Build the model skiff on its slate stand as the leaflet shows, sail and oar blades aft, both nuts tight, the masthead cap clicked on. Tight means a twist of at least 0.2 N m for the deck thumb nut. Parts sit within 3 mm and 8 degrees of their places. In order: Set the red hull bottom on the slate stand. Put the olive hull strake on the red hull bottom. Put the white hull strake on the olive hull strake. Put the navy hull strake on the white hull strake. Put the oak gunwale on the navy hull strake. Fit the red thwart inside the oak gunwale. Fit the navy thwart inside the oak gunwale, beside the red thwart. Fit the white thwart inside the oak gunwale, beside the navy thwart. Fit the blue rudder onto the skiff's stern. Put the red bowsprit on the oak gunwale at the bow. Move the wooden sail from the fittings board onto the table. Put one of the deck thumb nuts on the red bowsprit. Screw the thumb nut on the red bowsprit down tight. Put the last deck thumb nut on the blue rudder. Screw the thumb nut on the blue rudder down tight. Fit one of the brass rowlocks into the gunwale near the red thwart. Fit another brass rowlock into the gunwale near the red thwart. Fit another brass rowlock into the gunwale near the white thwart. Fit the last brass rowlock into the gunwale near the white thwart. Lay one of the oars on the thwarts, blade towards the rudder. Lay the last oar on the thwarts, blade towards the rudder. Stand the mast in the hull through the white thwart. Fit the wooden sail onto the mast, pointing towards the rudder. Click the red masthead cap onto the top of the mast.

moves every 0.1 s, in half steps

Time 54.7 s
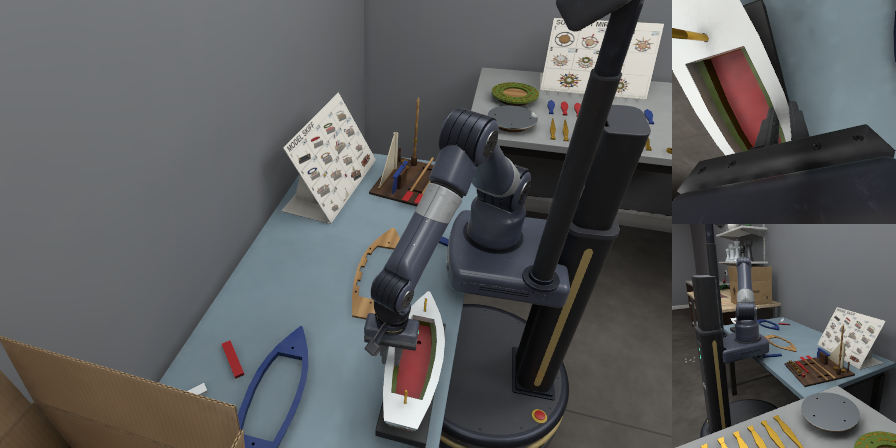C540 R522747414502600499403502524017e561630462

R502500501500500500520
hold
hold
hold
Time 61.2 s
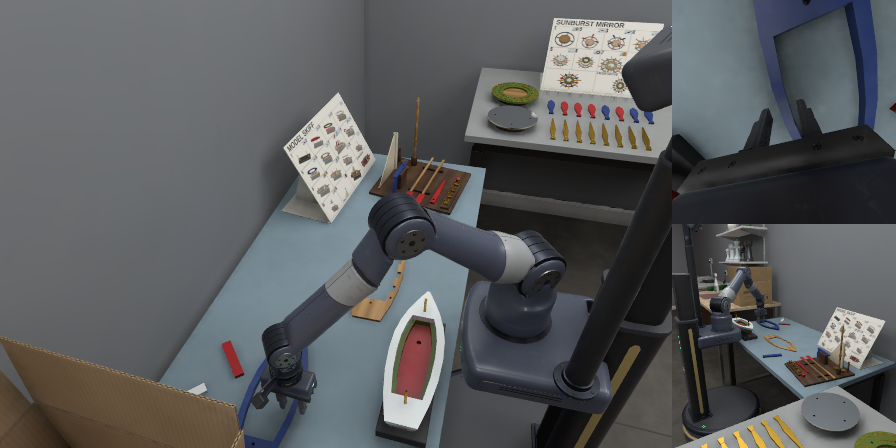C540 R466766396501600500405501532037e523647415

R502522501
hold
hold
hold
R502498501500500500463
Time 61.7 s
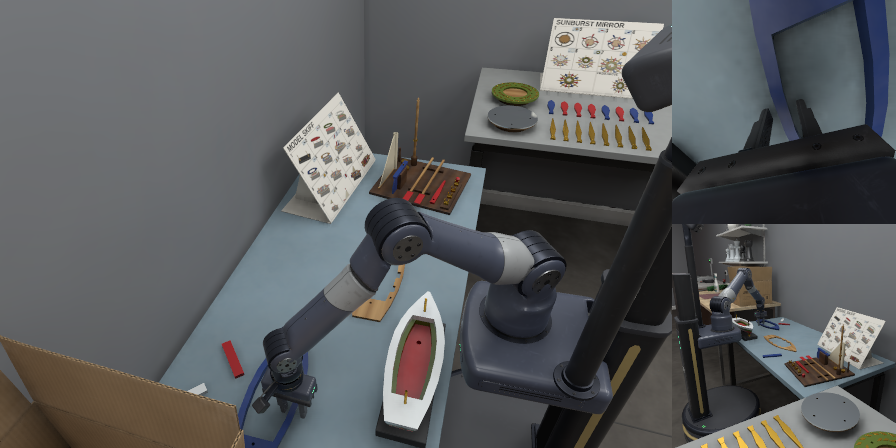C540 R466769396501600500405500532037e522649415

hold
hold
hold
hold
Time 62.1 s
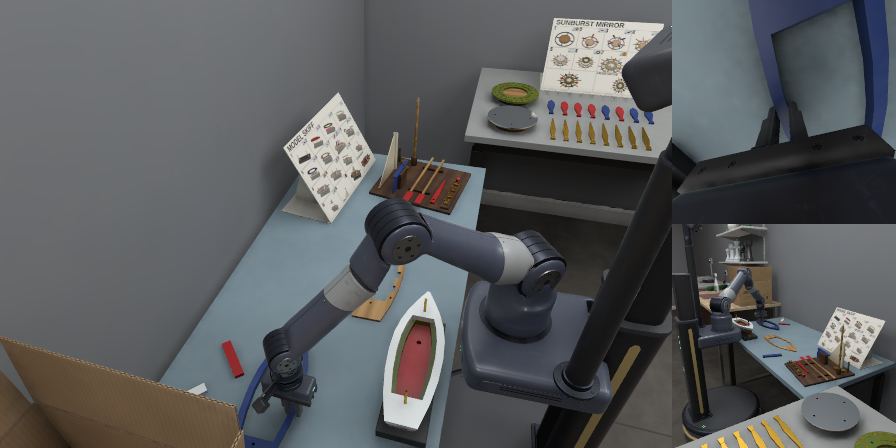C540 R466769397501600500405501532015e522649415

hold
hold
hold
R504476501
R507452501
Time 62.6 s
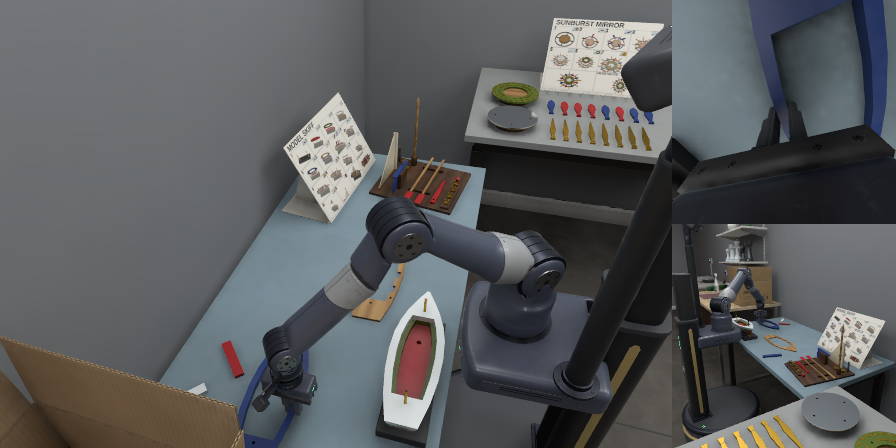C540 R467766397501600500405501532014e523648415

R519422503499500502500
R534404506
R559398508
R580412511
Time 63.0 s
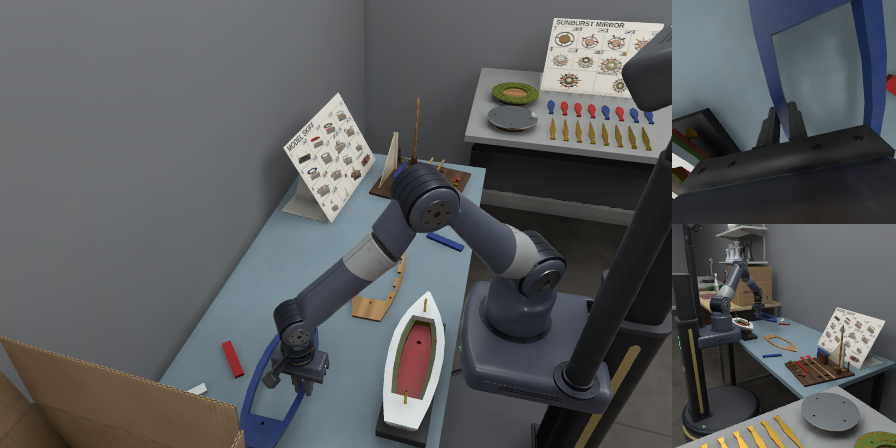C540 R476747398500600500405500532014e534633418

R600428512
R612442514501502498500
R620452514
R622458515
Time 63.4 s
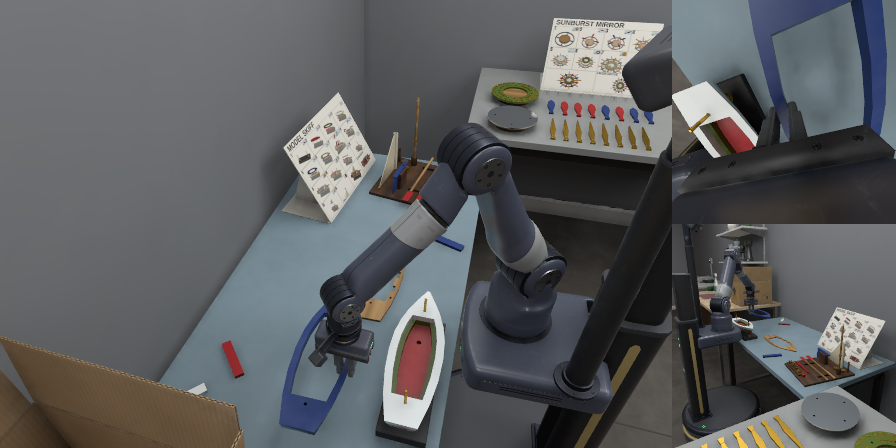C540 R500735400500600500405500532014e553617422

R623460516
R623462516500502500500
R623462516
R623462516
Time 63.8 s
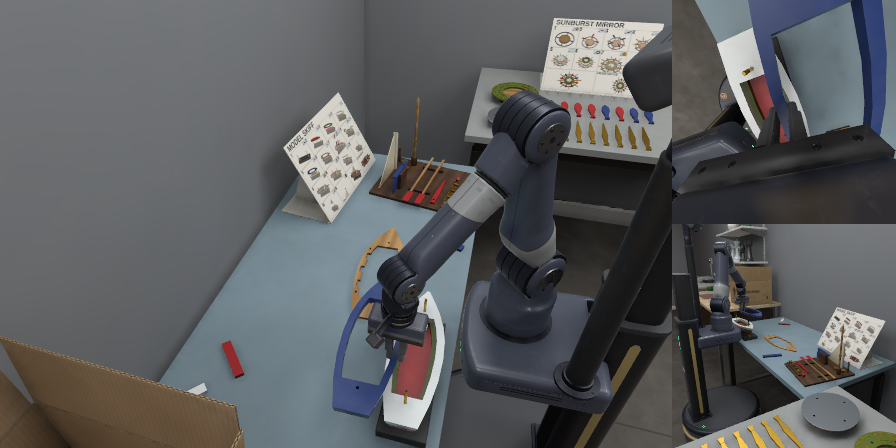C540 R527726404500600500406500533014e576607428

R622470515
R612486514
R580512511500502497500
R544532507
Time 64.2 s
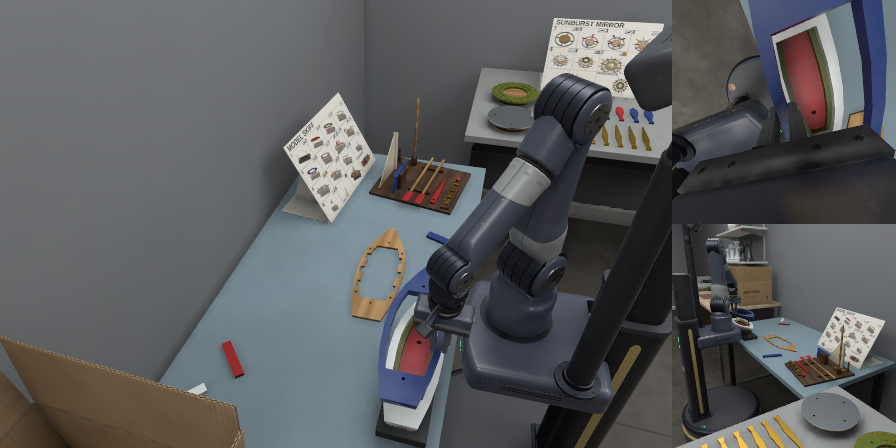C540 R547726406501600500406501534014e595604437

R519530503
R507516501
R500506500
hold
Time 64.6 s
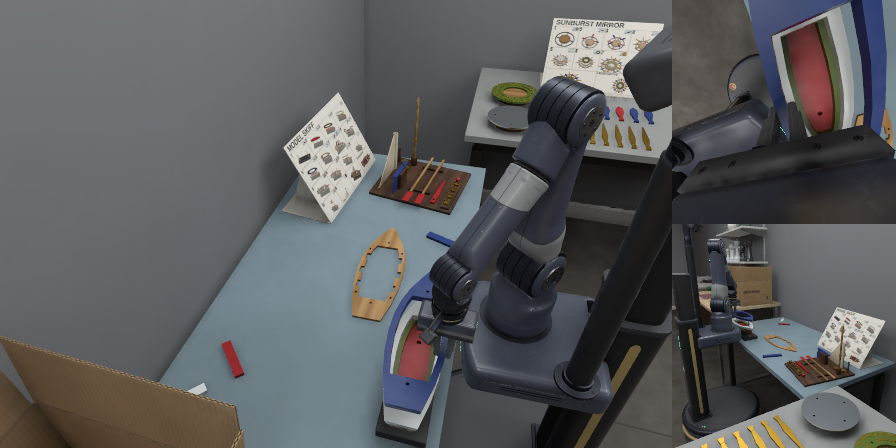C540 R549729406501600500406501534014e592604435

R499498502500500503500
hold
hold
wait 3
R499500502
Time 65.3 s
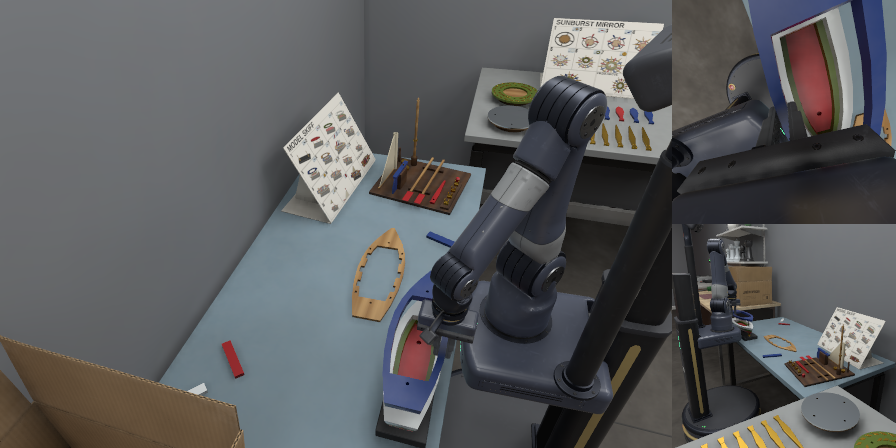C540 R548729406500600500406500534014e592604435

hold
hold
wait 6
R500504500500500503500
R500508500502500504500
